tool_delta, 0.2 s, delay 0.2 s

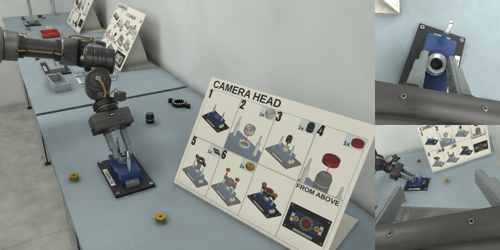R -317 241 428, 70 30 65, 67 6 -74, 110. L -175 522 857, 37 72 -58, -84 0 -54, 29. Camera 1414, 0 45 89, 100 0 0

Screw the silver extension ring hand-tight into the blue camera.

R500500500500500500500 L500500501500500500515
